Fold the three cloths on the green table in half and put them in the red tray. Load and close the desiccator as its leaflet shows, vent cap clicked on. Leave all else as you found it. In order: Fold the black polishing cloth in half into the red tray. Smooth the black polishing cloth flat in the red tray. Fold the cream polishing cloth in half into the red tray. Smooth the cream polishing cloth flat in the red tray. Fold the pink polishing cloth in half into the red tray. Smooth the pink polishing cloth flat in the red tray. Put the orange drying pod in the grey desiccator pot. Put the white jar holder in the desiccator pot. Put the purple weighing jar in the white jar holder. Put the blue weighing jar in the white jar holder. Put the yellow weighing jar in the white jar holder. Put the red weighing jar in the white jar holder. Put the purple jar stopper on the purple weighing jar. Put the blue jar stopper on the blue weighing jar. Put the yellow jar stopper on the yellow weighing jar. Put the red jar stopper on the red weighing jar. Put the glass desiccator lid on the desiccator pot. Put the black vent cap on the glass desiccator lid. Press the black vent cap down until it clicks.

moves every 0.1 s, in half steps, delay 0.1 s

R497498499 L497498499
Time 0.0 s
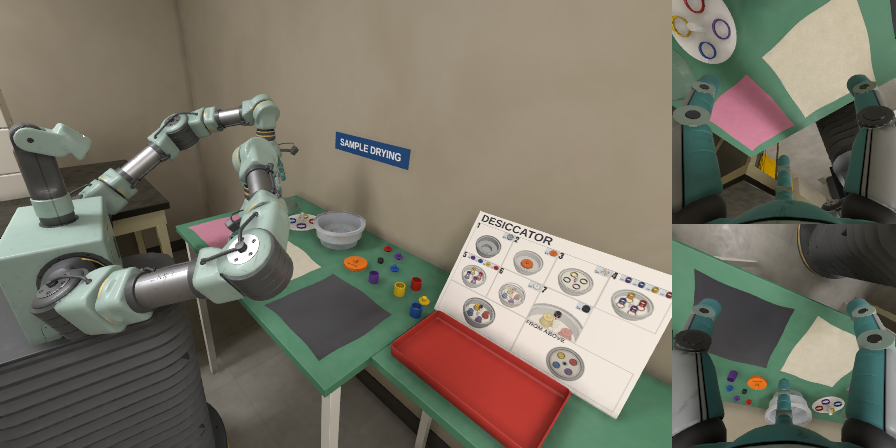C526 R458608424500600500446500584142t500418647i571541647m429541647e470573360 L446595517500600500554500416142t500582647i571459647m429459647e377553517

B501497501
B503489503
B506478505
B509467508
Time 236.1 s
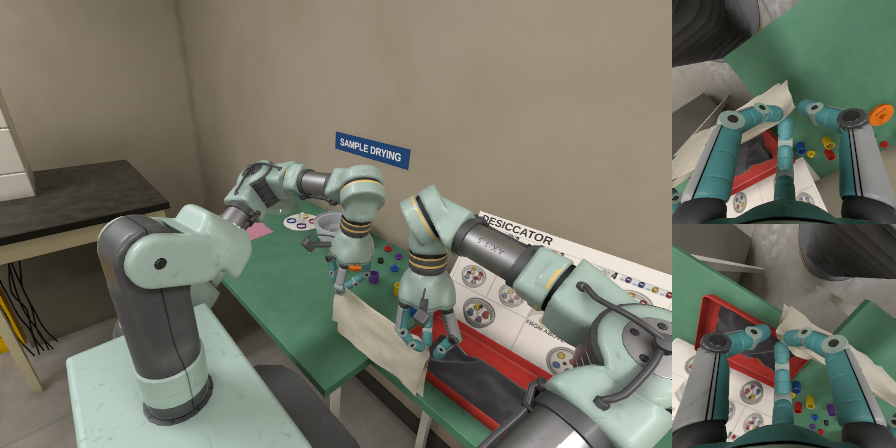C526 R543611357509599489435514575013t500474647i510503642m494500643e574563305 L509611397491599511436486575012t500527647i511496642m495500641e459566432

B503489500
B503489500
B503489500
B502489500
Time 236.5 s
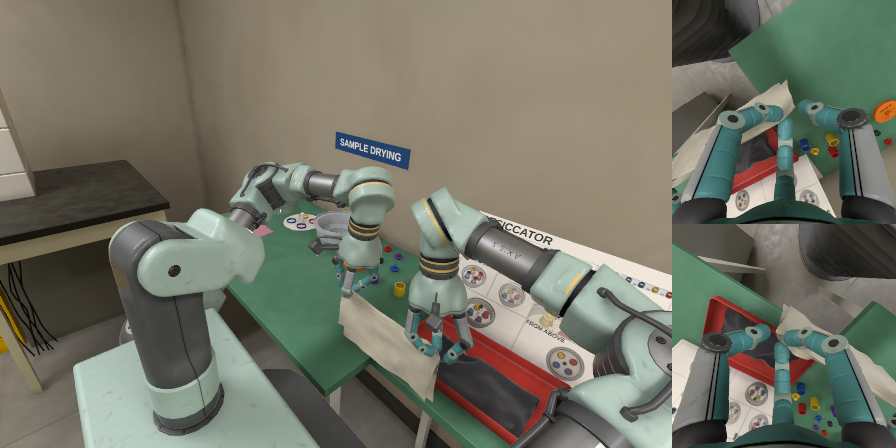C526 R547611354509599489435514575013t500474647i510503642m494500643e577563302 L512611394491599511436486575012t500527647i511496642m495500641e462566429

B503489500
B503489500
B503489500
B502489500
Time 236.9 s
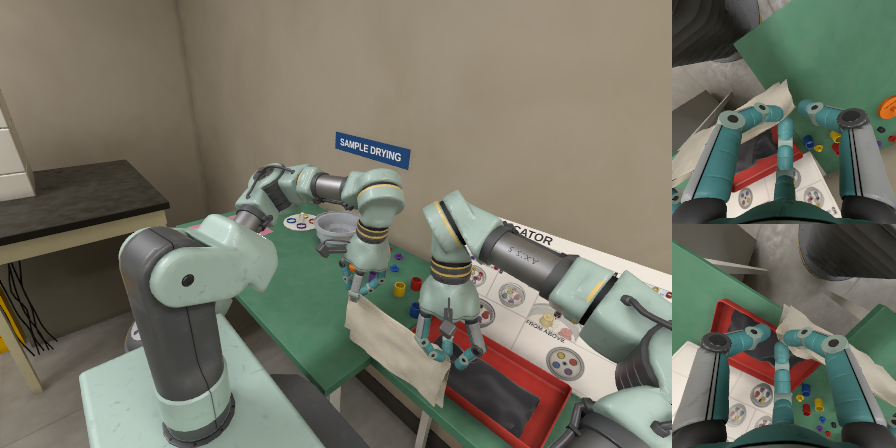C526 R551611352509599489435514575013t500474647i510503642m494500643e581563300 L516611391491599511436486575012t500527647i511496642m495500641e466566426

B503490500
B503490499
B502491499
B502491500
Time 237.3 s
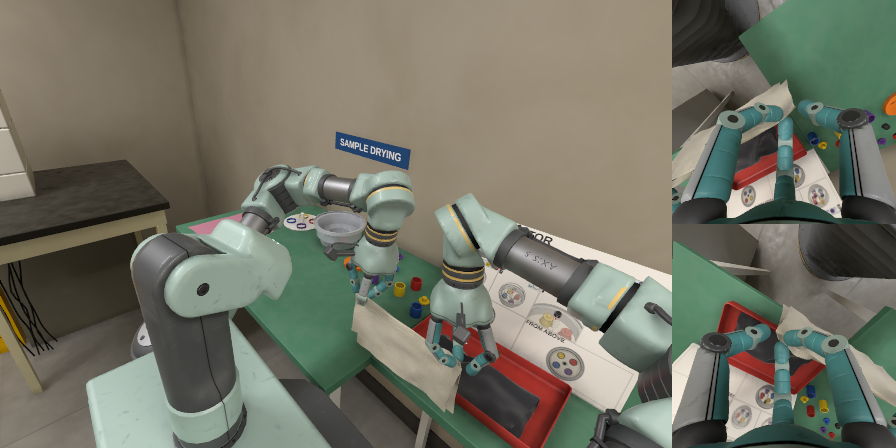C526 R554611349509599489435514575013t500474647i510503642m494500643e585563297 L520611389491599511436486575012t500527647i511496642m495500641e470566424

B502492500
B502492500
B502493500
B502493500
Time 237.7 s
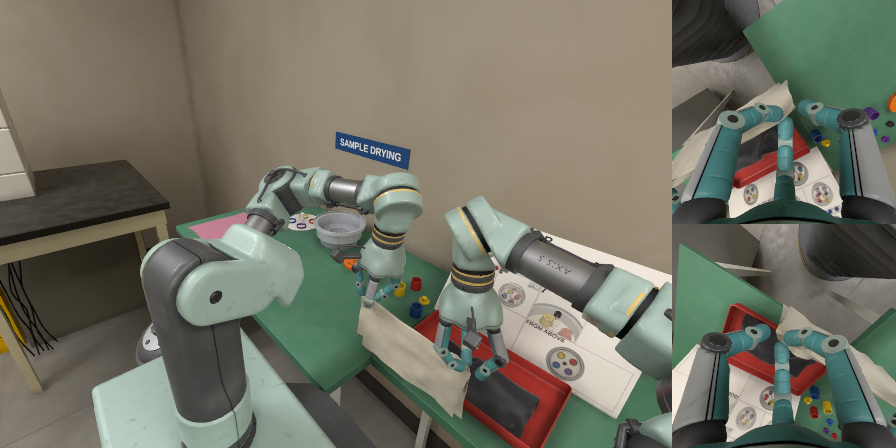C526 R557611347509599489435514575013t500474647i510503642m494500643e588563295 L523611387491599511436486575012t500527647i511496642m495500641e473566422

B501494500
B501496500
B501497500
B501497500
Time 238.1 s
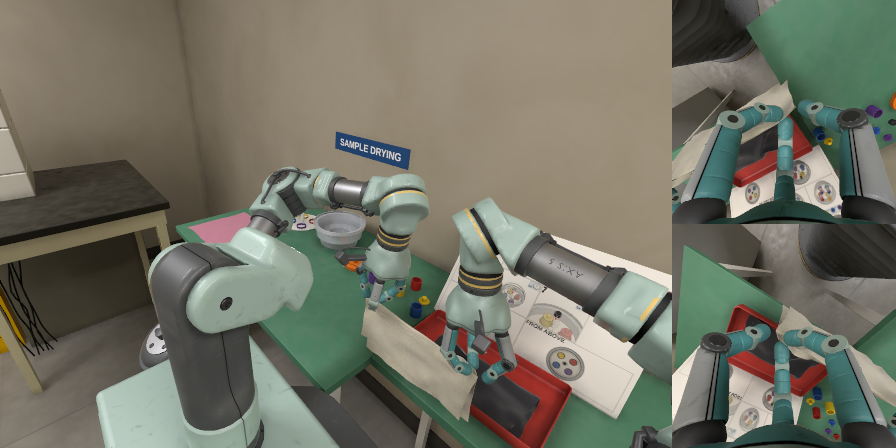C526 R559611345509599489435514575013t500474647i510503642m494500643e590563293 L525611385491599511436485575012t500527647i511496642m495500641e475566420

hold
hold
hold
B500498500
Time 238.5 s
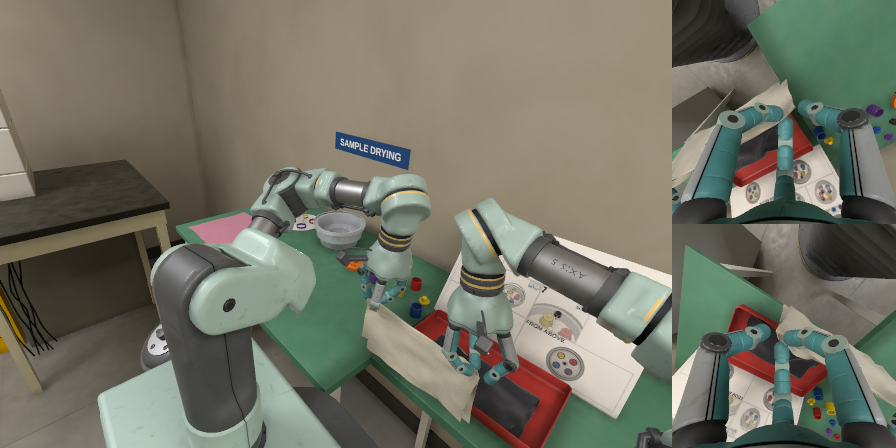C526 R560611345509599489435514575013t500474647i510503642m494500643e590563293 L525611385491599511436486575012t500527647i511496642m495500641e475566420

B501497500
B502495500
B502494500
B502493500
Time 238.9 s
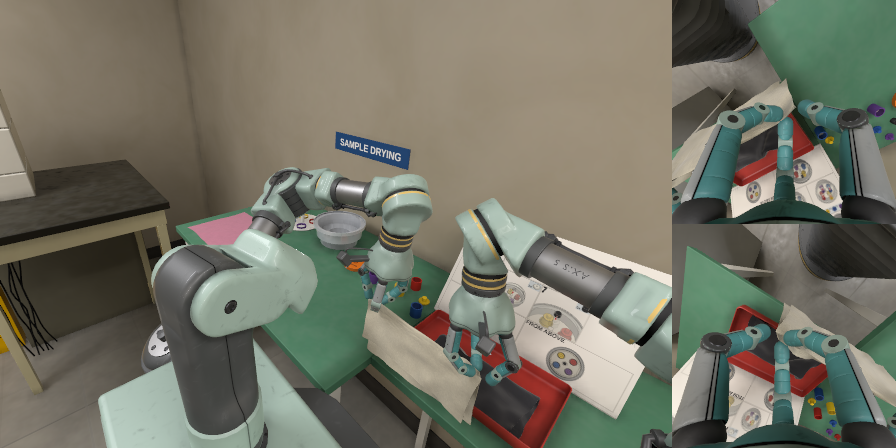C526 R560611345509599489435514575013t500474647i510503642m494500643e591563292 L526611385491599511436486575012t500527647i511496642m495500641e476566419

B502492500
B502491500
B502490500
B502490500
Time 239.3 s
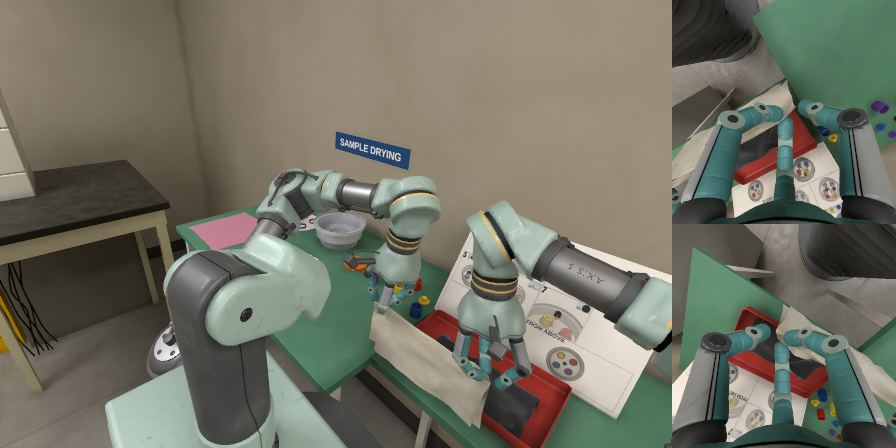C526 R563611343509599489435514575013t500474647i510503642m494500643e594563290 L529611383491599511436486575012t500527647i511496642m495500641e479566417

B503490500
B503489500
B503489500
B503489500
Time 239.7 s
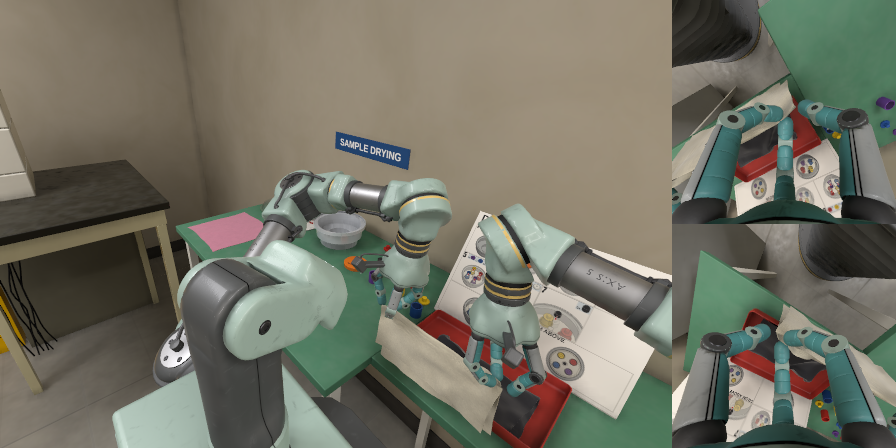C526 R567611340509599489435514575013t500474647i510503642m494500643e597563288 L533611380491599511436486575012t500527647i511496642m495500641e483566415

B503490500
B502491500
B502491500
B502492500
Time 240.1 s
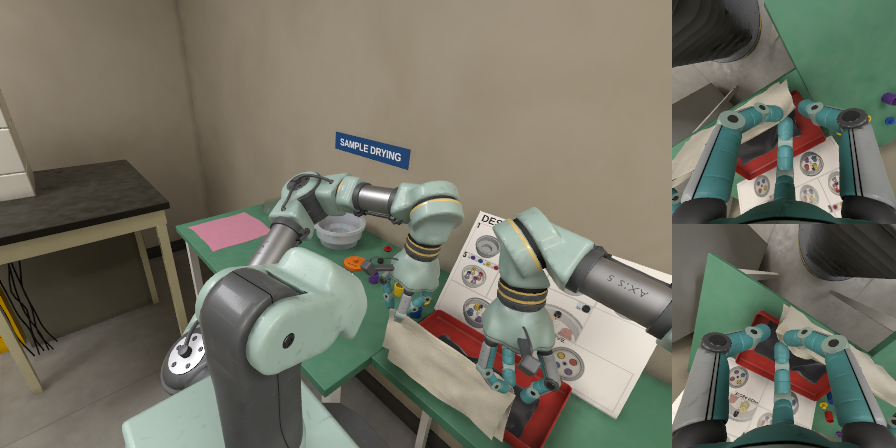C526 R571611337509599489435514575013t500474647i510503642m494500643e601563285 L536611377491599511436486575012t500527647i511496642m495500641e486566412

B502493500
B501495500
B501495500
hold
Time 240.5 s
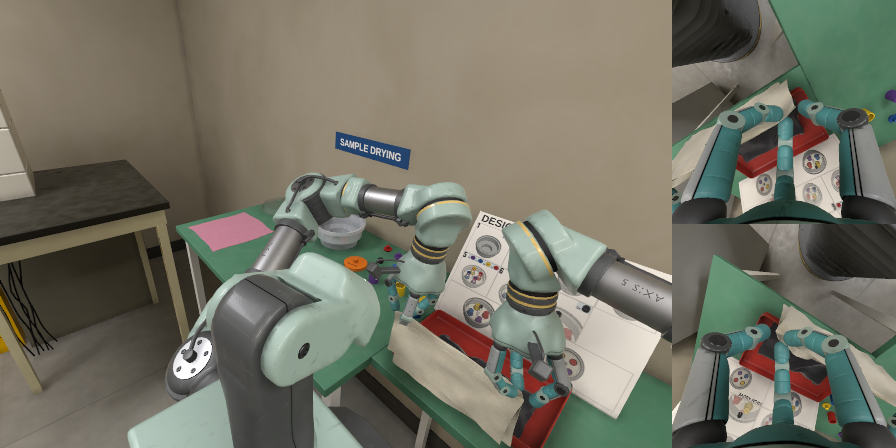C526 R573611336509599489435514575013t500474647i510503642m494500643e603563283 L538611376491599511436486575012t500527647i511496642m495500641e489566411

B501498500
hold
hold
hold
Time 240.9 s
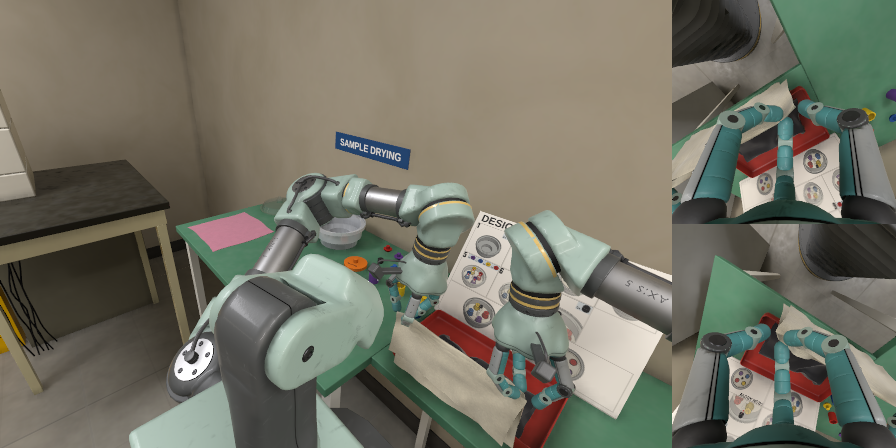C526 R573611335509599489435514575013t500474647i510503642m494500643e604563283 L539611375491599511436486575012t500527647i511496642m495500641e489566410

hold
hold
hold
hold
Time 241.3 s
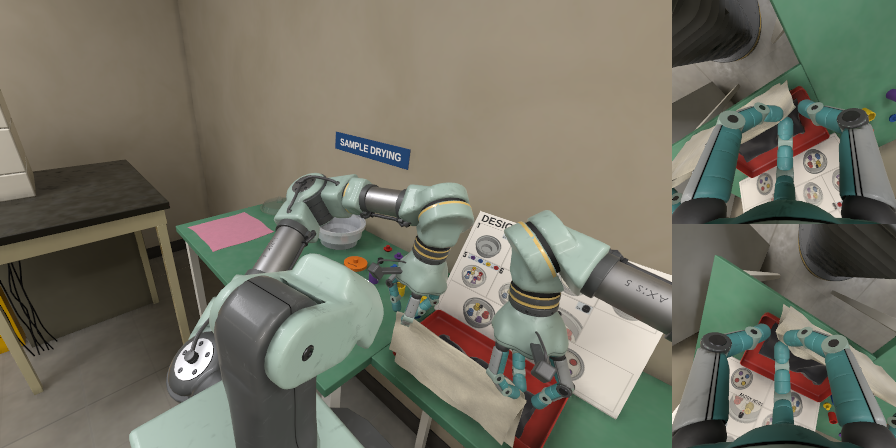C526 R573611335509599489435514575013t500474647i510503642m494500643e604563283 L539611375491599511436486575012t500527647i511496642m495500641e489566410

hold
hold
hold
hold
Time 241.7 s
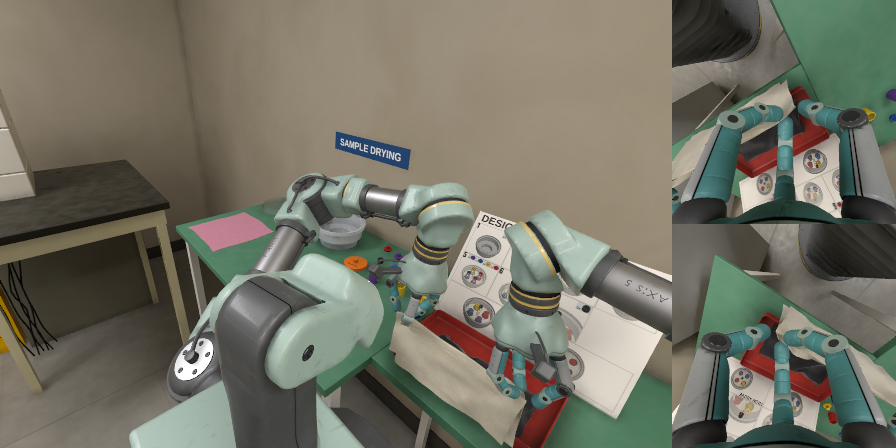C526 R573611335509599489435514575013t500474647i510503642m494500643e604563283 L539611375491599511436486575012t500527647i511496642m495500641e489566410

hold
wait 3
R499500498 L499500498
R500504500 L499504498
R500512500499500498500 L500512500501500502500
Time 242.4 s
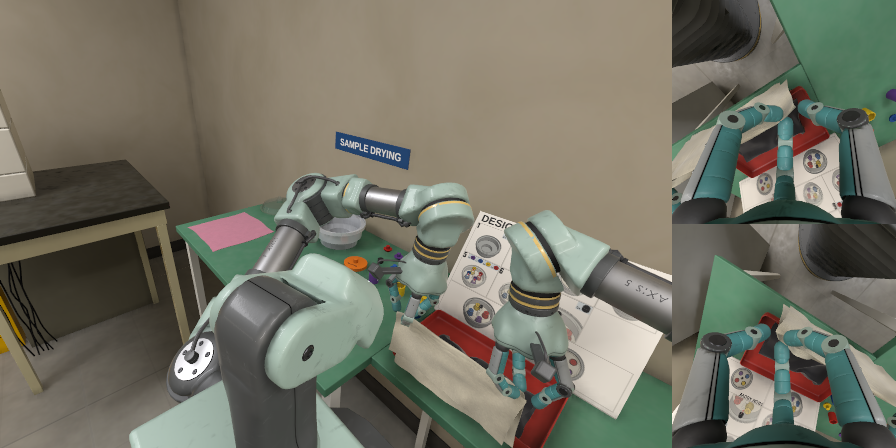C526 R573611335509599489435514575013t500474647i510503642m494500643e604563283 L539611375491599511436486575012t500527647i511496642m495500641e489566410

R501520502 L501520502
R502528503496500497500 L503528501504500503500
R506534506495500496500 L504534503504500503500
R508536509 L505536504505500504500
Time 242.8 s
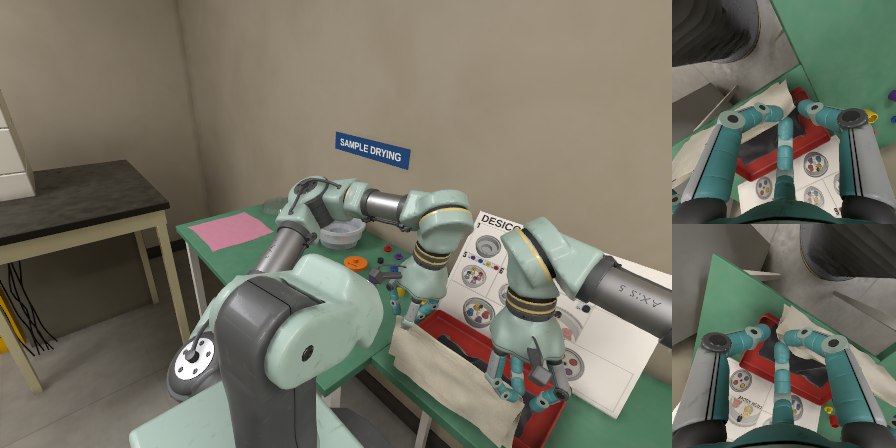C526 R574615336510599488435515575013t500474647i510503642m494500643e605565284 L539615376490599512436485575012t500527647i511496642m495500641e490568411

R510536510497500495500 L508536507505500504500
R511532512 L512532509
R515528515 L516528512
R518526515 L515526515
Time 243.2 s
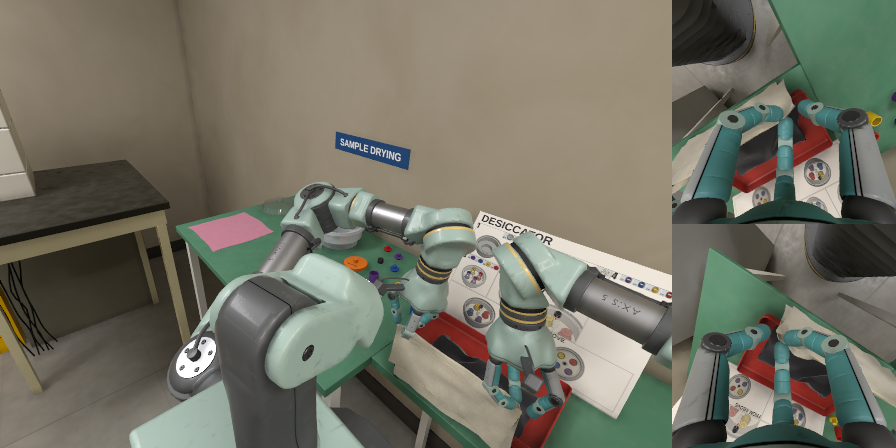C526 R576621338513598486436519574013t500474647i510503642m494500643e605569287 L541621377487598514437481575012t500527647i511496642m495500641e493571411

R518524515 L516524516
R519522517 L519522517
R520520516 L520520516
R521520518 L520520516
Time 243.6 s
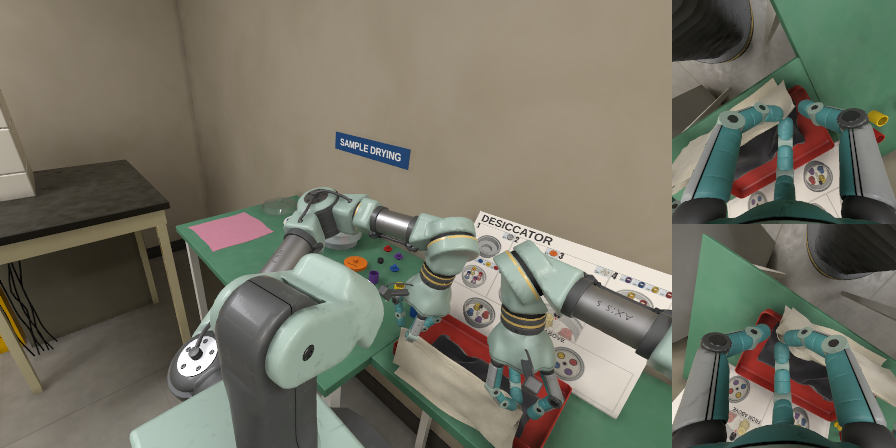C526 R579626341513598486436519574013t500474647i510503642m494500643e605572288 L544626381487598514437481575012t500527647i511496642m495500641e494574412

R521520518 L520520516
R521518518 L521518518
R520518516 L520518516
R520516516 L519516517
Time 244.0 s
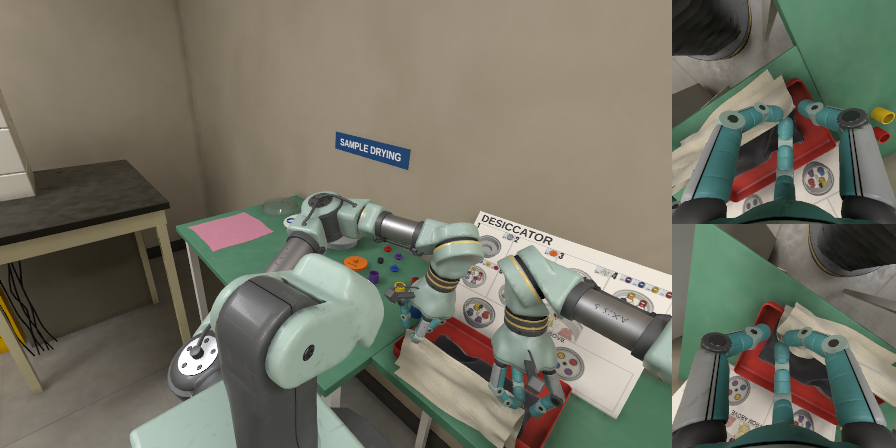C526 R583630345512598485436519574013t500474647i510503642m494500643e606574290 L548630384487598514437481575012t500527647i511496642m495500641e496576412

R520516516 L519516517
R521516518 L521514518
R521516518 L521514518
R521514518 L521514518
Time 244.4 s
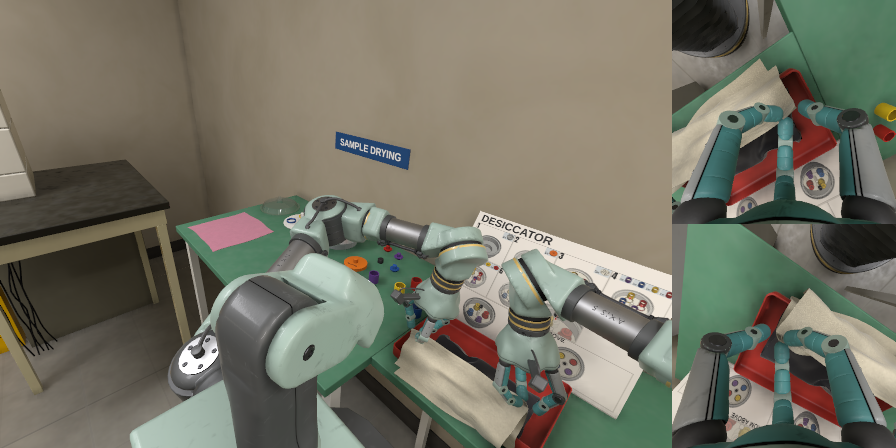C526 R587633348513598486436519574013t500474647i510503642m494500643e606576291 L552634387487598514436481575012t500527647i511496642m495500641e497578412

R521514518 L520516516
R521514518 L520516516
R520516516 L520514516
R520514516 L521514518
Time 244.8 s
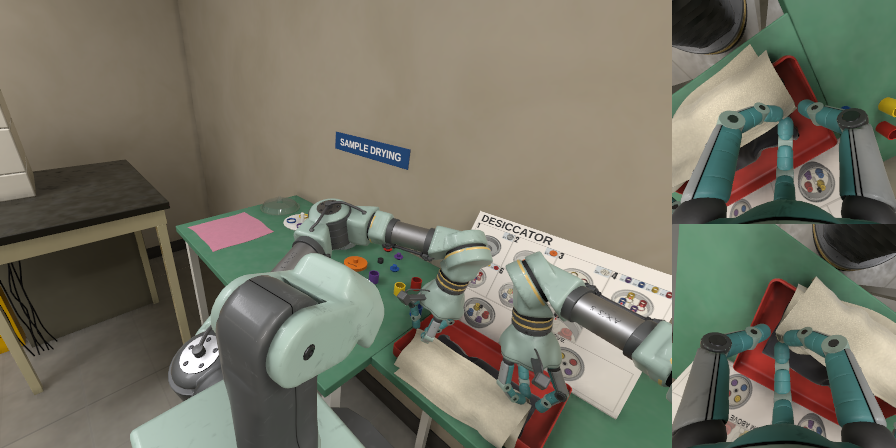C526 R591637352513598485436519574013t500474647i510503642m494500643e605578293 L556637391487598514436481575012t500527647i511496642m495500641e499580411

R521514518 L521512518
R520512519 L520512519
R519512517 L519512517
R518510515 L518510515
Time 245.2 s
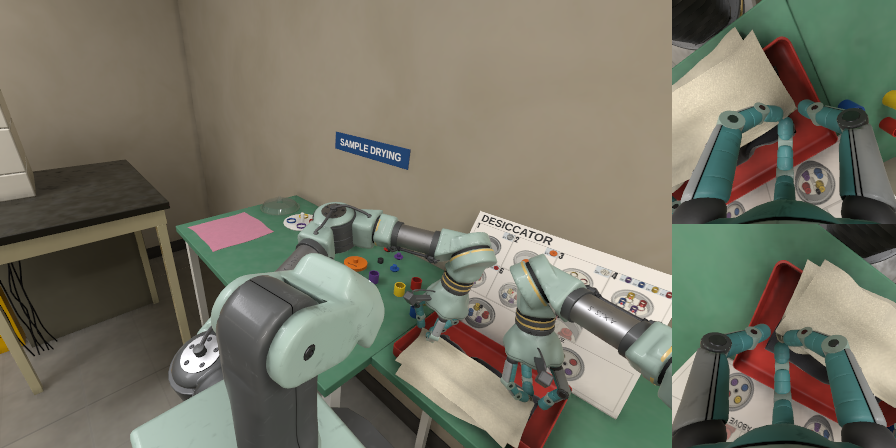C526 R595640355513598485436519574013t500474647i510503642m494500643e605580295 L560639394487598514436481575012t500527647i511496642m495500641e502582410

R518508513 L517508514
R517508514 L517506514
R517508514 L517508514
R517508514 L518508515
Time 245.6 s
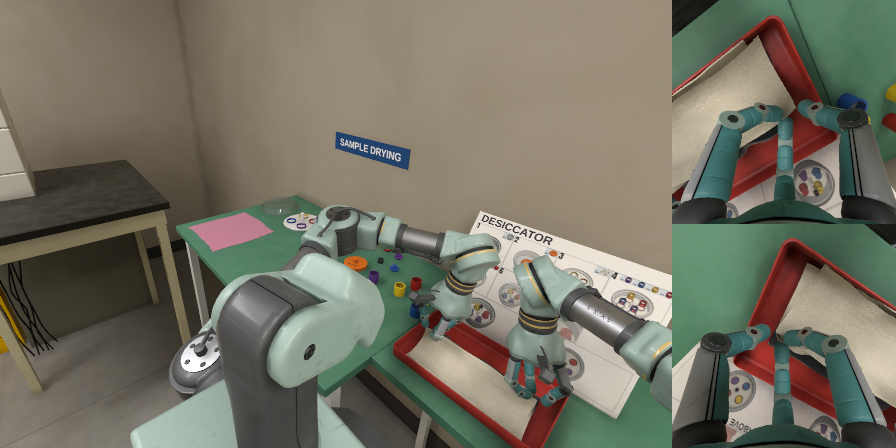C526 R599642358513598486436519574013t500474647i510503642m494500643e604581297 L563642397487598514436481575012t500527647i511496642m495500641e504583410

R518506515 L517508514
R518506515 L517506514
R517506514 L517506514
R517508514 L518506515
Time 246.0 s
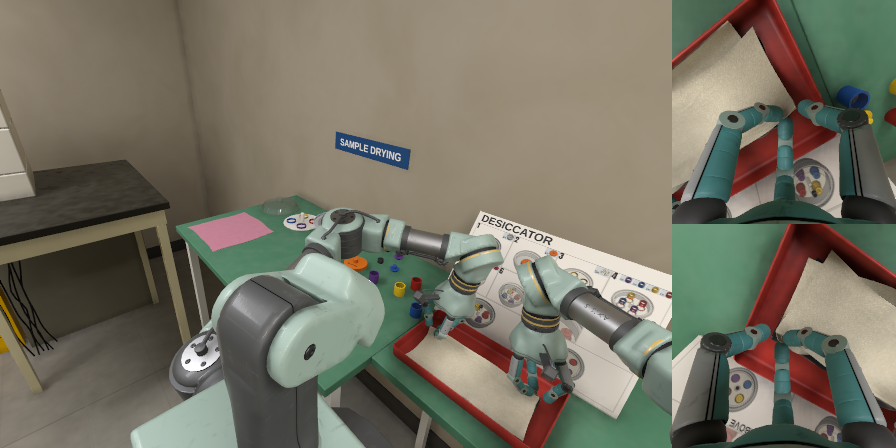C526 R602643361512598486436519574013t500474647i510503642m494500643e603583299 L567644400487598514436481575012t500527647i511496642m495500641e506584409

R517506514 L518508515
R517508514 L518508513
R517506514 L517508514
R514506513 L514504513
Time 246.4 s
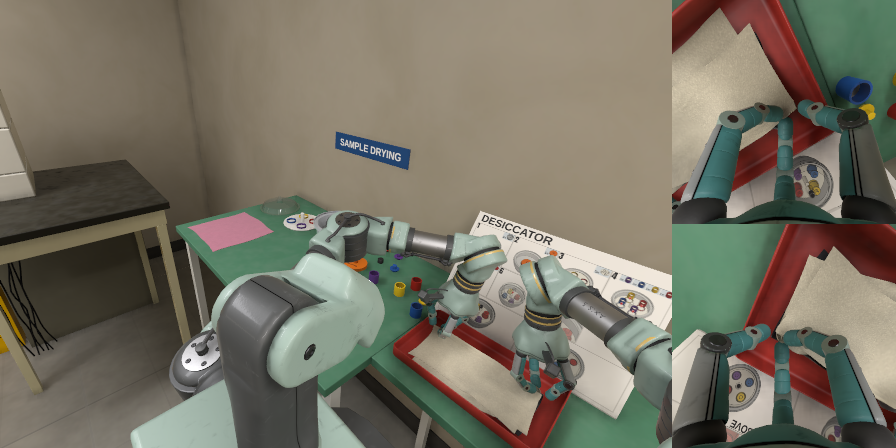C526 R606645364512598486436519574013t500474647i510503642m494500643e601584302 L570645403487598514436481575012t500527647i511496642m495500641e508585407

R512504509 L510502510
R507502505 L507502505
R504500503 L505500502
hold
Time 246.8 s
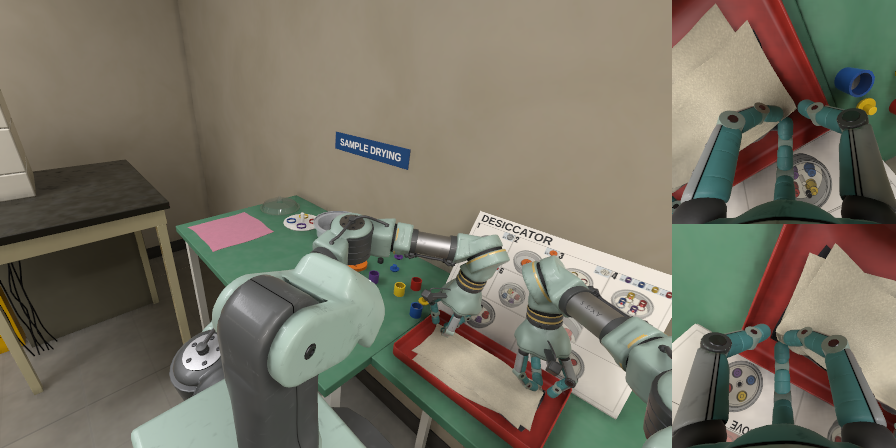C526 R608647366513598486436519574013t500474647i510503642m494500643e600585304 L573646405487598514436481575012t500527647i511496642m495500641e510586406

R499498498
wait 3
R499498498t500501500i513511505m489510503 L499498498t500498500i512490504m488491504
R502498499i515513505m480516504 L500498500i514488505m478484506
R503498501i517514505m477517504 L501500502i516488505m475483506
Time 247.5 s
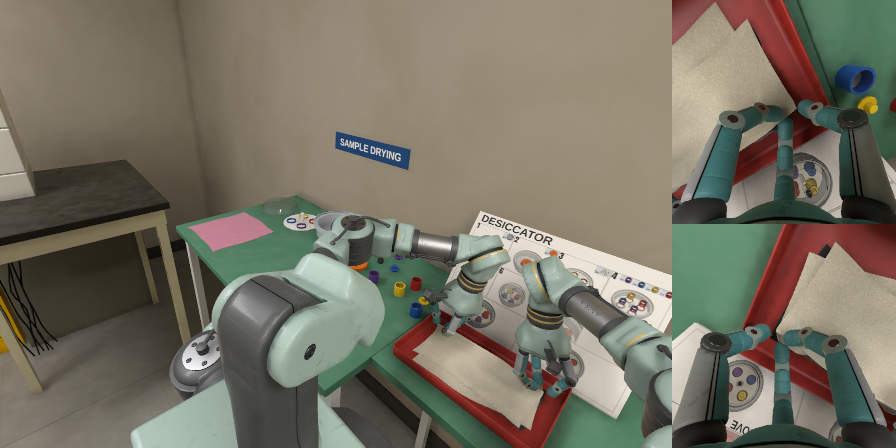C526 R609647367513598486436519574014t500474647i510504643m493502643e600585304 L573647405488598514436481575014t500527647i511495643m495499641e511586406

R503500501i506504501m489507502 L504500503i506496502m488492503
R504500503i500499500m499500501 L504500503i500501500m499500501
R504500503m504497500 L504498503m504503500
R504498503 L503498501i498502499
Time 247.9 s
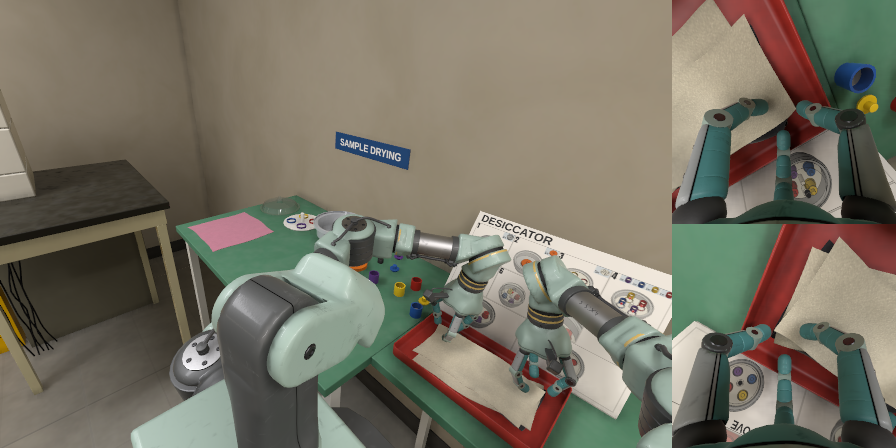C526 R609647367513598486436519574039t500474647i524515647m475515647e600586305 L574647406487598514436481575039t500525647i524486647m475485647e511587406

L503498501
hold
hold
hold
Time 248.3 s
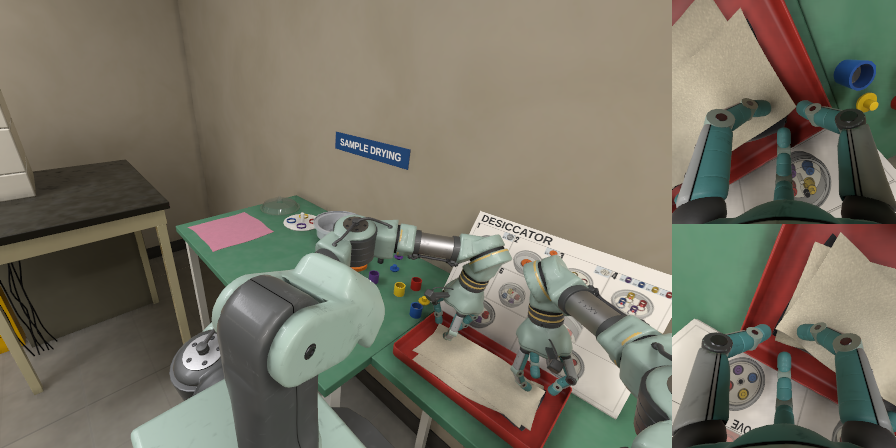C526 R610647368513598486436519574035t500474647i522513647m478513647e599586305 L575647407487598514436481575034t500525647i522487646m478487647e512587405

R499494498 L498496497
R499492498 L498492497
R498484497 L499484498
R498478497 L499476498
R498468497 L498466497
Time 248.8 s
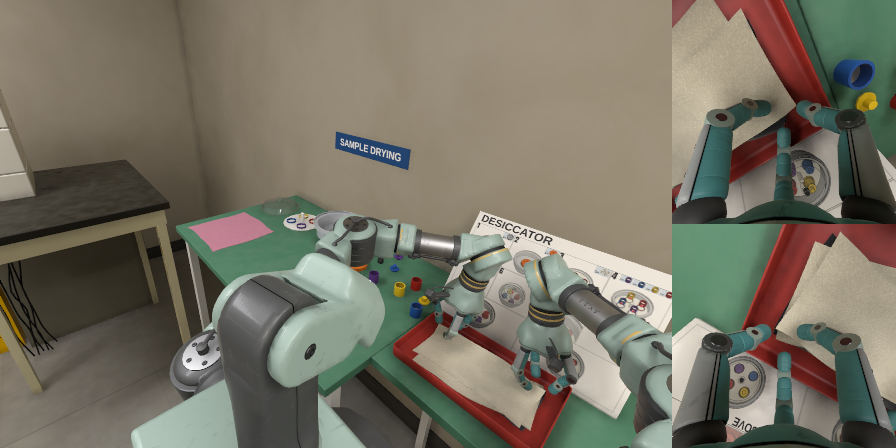C526 R610646368513598486436519574035t500474647i522513647m478513647e599585306 L575646407487598514436481575034t500525647i522487646m478487647e512586405

R497462495 L497460495
R493458492 L493456492499500498500
R488456486503500501500 L488458486498500497500
R477460476506502506500 L476458474494498494500
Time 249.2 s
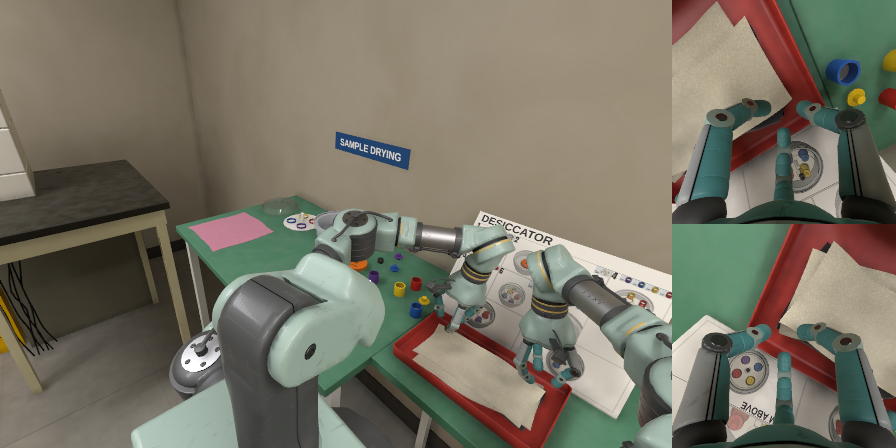C526 R610640368513598486436519574035t500474647i522513647m478513647e598581305 L575640406488598514436481575034t500525647i522487646m478487647e511582404

R469462465509502509500 L468462463492498493500
R463466459510500510500 L459466456490500490500
R459468456510500510500 L459468452488500491500
R458470457511500512500 L458472453488500491500
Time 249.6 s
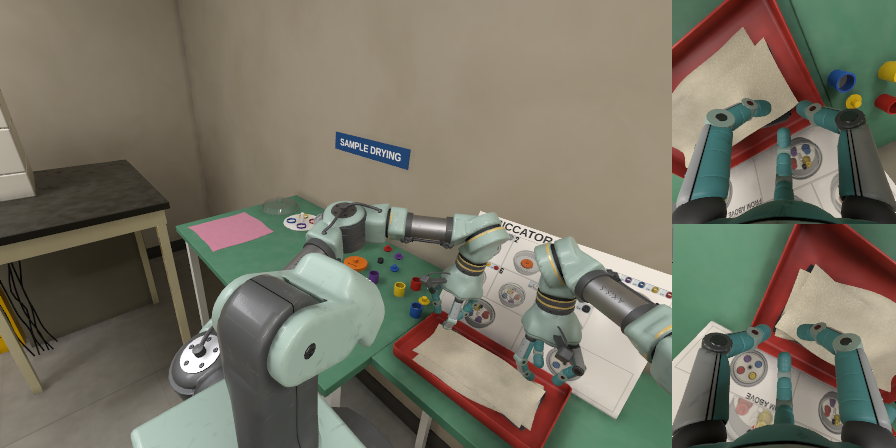C526 R605634363509599490436513575035t500474647i522513647m478513647e602578298 L570634401492599510435487575034t500525647i522487646m478487647e505579408

R459472459511500512500 L460472453488500491500
R465476462510500510500 L463476459491500491500
R471480468508500507500 L472478466492500493500
R478484478 L480484477494500497500
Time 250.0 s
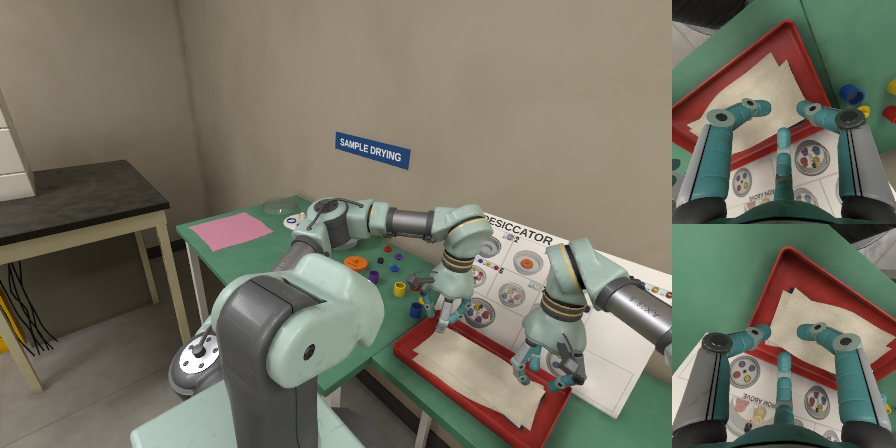C526 R598629356503600497435504576035t500474647i522513647m478513647e607577288 L563629393498600503435496576034t500525647i522487646m478487647e497579412

R485488485502500503500 L487490484495500498500
L492494491
hold
hold
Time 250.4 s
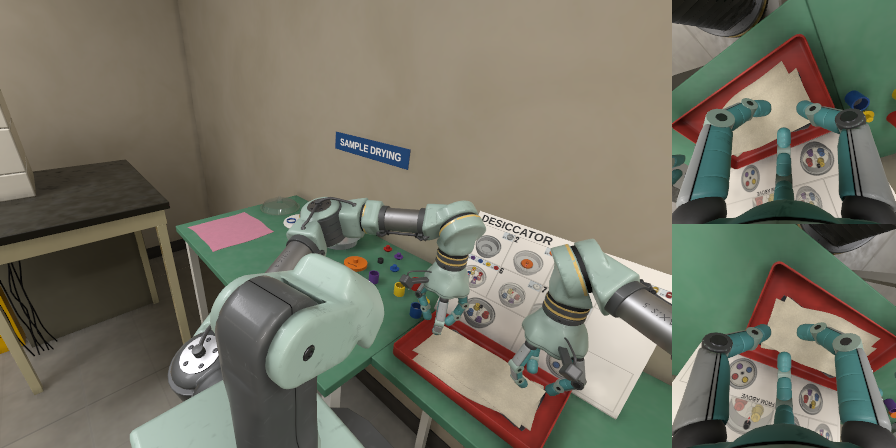C526 R595627353500600500435500576035t500474647i522513647m478513647e609577285 L560627390500600500435500576034t500525647i522487646m478487647e495580413

hold
R498498497503500501500t500496500i503502500m496502500 L498498497499500498500t500504500i503498500m496498500
R496500497504500503500t500488500i511506500m489506500 L498500497t500513500i511494500m489494500
R495502498505500504500t500480500i518510500m482510500 L499502494498500497500t500521500i518490500m482490500
R492504502506500506500t500482500i517510500m483509500 L499504489495500496500t500525500i522487500m478487500
